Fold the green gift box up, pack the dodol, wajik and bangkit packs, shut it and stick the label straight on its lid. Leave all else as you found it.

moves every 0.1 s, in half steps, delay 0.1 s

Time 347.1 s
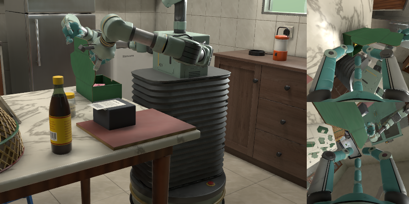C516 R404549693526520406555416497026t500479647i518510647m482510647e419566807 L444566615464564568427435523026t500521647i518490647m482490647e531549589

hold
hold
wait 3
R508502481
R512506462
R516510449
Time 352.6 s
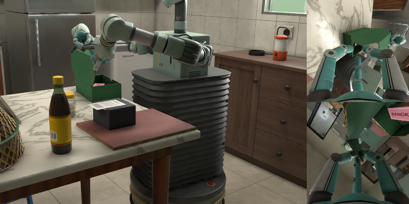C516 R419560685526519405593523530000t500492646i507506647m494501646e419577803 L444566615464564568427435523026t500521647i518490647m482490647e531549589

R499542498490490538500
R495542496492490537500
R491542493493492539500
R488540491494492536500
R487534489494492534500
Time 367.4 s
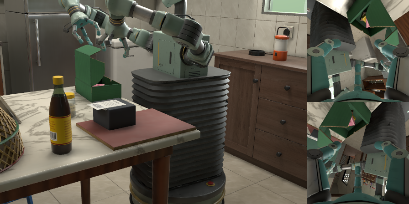C516 R421553707551577461568491573089t500448647i545526647m455526647e419533789 L461554637493577564403509479089t500552647i545474646m455474647e531533594

B527492503
B516495502
hold
hold
hold
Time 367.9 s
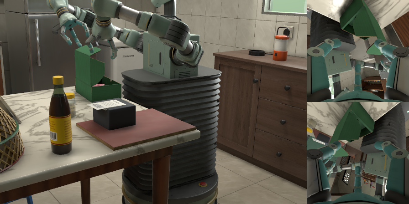C516 R409555703552576462568490573089t500448647i545526647m455526647e409533787 L450555634493577564403510478089t500552647i545474646m455474647e522533591

hold
L491504496
hold
hold
hold
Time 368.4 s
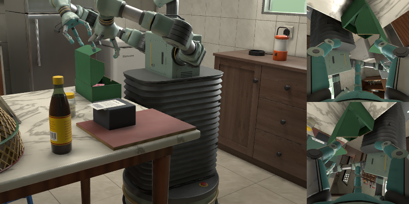C516 R411554704552577462568491573089t500448647i545526647m455526647e409533786 L451554634493577564403509478089t500552647i545474646m455474647e523533591

hold
hold
hold
R498504485505496492500 L487504505505504492500
R496510470509492483500 L471510510510510485500
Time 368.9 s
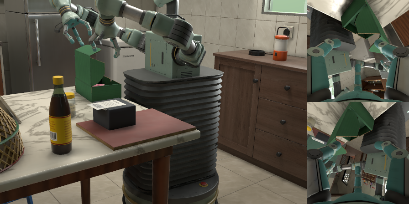C516 R411553704552577462568491573089t500448647i545526647m455526647e409533786 L452554634492577564403509478089t500552647i545474646m455474647e523533591

R492518451512486474500 L454518513516514476500
R489524443515484470500 L443522513519516473500
R489524439516484469500 L442524516519518470500
R494524439516484469500 L444524520519518470500
R499526444512488474500 L453526523516514476500
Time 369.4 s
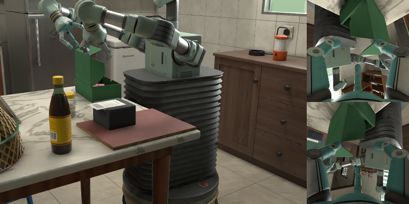C516 R409557694568569474557472577089t500448647i545526647m455526647e407534767 L442557637512569572404527490089t500552647i545474646m455474647e504534599

R506530452508492481500 L460528526511510484500
R512534465504496491500 L473534528507506491500
R517536474t500504500i496498500m503498500 L484536528502502496500t500496500i496502500m503502500
R519528484501502502500t500507500i495497500m505497500 L497530525497496499500t500494500i495503500m505503500
R518518491503506505500t500505500i494496500m506496500 L504518519496492500500i493504500m506504500
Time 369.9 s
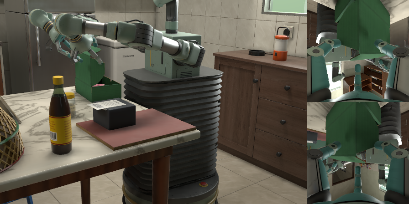C516 R410565684578560483547460579088t500448647i545526647m455526647e407539750 L434564642526560576408540500088t500552647i545474646m455474647e488538608

R516510500501508506500i499500500m502499500 L509510515494492501500t500498500i498501500m502501500
R516506500501510506500t500508500i501501500 L508506514495492503500t500492500i501500500m507504500
R512506500500508504500t500502500i498499500m502499500 L506504510497492502500t500497500i498502500m503501500
R509502499499508503500t500505499i491495499m508495499 L504502507498492501500t500495499i492505499m508505499
R507502500501508502500 L503502505498492501500t500498499i491505499
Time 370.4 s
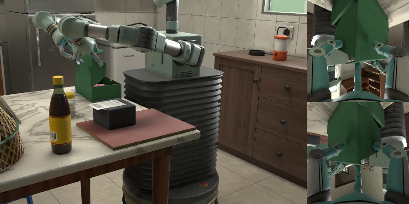C516 R413568682575563480553461575077t500457647i542525647m459524647e405541754 L434568645521563575408539493074t500543647i542476646m462477647e492540604

R507500500500508500500t500505499i491494499m509494499 L504502507498492501500t500495499i490506499m508505499
R507500500500508500500t500505500i492495499m508495499 L503500505498492501500t500495499i492505499m507504499
R508500502498506504500t500505500i493496499m507496499 L506502506497494502500t500495500i493504499m506504499
R516504507494504513500t500505500i493496499m507497499 L513504511493496511500t500495500i493504499m506504499
R525506515489502525500t500505499i493496499m506497499 L525506515486498523500t500496500m506503499
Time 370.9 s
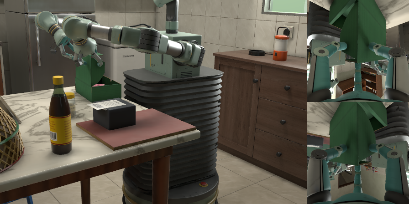C516 R414569682573564476557462572059t500463646i533519646m468518646e405542758 L434569646517564575408538488058t500537645i532481646m469482646e495541602

R535508519485502533500t500505499i494496499m506497499 L533506520481498530500t500496499i494504499m506503499
R538508521482502536500t500504499i494496499m506497499 L537508522477498532500t500496499i495504499m506503499
R536512521482502536500t500504500 L537512522477498532500t500496500i495504499m506502499
R533514520482502536500m505498499 L536514521478498534500
R533518520482502536500t500505499 L533518520478498534500t500498500i498502500m503501500
